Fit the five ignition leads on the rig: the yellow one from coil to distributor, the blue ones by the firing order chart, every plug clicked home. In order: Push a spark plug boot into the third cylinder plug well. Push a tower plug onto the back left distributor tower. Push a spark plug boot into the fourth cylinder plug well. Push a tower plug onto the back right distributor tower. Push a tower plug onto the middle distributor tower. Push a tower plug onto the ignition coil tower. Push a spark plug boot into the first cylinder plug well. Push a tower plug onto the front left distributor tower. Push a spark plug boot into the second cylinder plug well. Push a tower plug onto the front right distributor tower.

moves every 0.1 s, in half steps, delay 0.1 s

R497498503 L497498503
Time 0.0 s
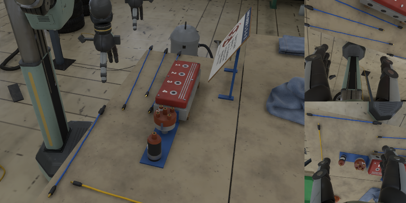C536 R455634489499600500507500600126t500425645i523574647m500574647r477574647e383545493 L479637619499600500494500400126t500576645i523426647m500426647r477426647e454547687

B503497497
B509488488
B517476477
B524465468
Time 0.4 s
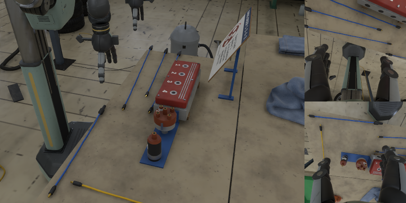C536 R454633485499600500509501600126t500425645i523574647m500574647r477574647e383545491 L480637615500600500492500400126t500576645i523426647m500426647r477426647e456547683

L503502486 B530456461
B533451456
B533451455
B531455458
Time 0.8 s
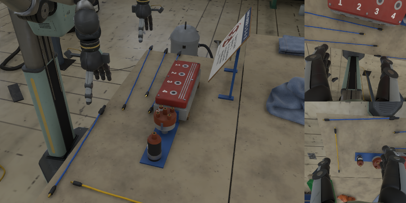C536 R448634451499600501521500598126t500425645i523574647m500574647r477574647e378545470 L491638577499600501480501402126t500576645i523426647m500426647r477426647e472547653

B527461463
B520470472
B513480482
hold
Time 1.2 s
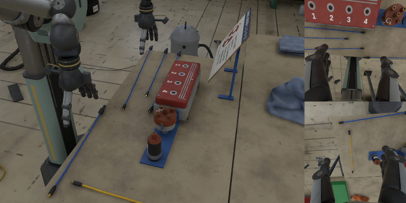C536 R439634427499600501531499595126t500425645i523574647m500574647r477574647e370545451 L494637548499600501470501405126t500576645i523426647m500426647r477426647e485547623

hold
hold
hold
hold
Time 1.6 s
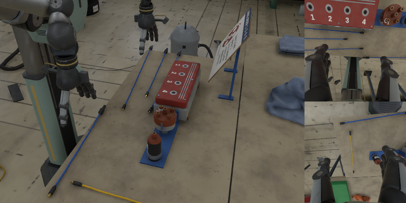C536 R438633428499600500531500595126t500425645i523574647m500574647r477574647e369545449 L494637549500600500469500405126t500576645i523426647m500426647r477426647e486547620

hold
hold
hold
hold
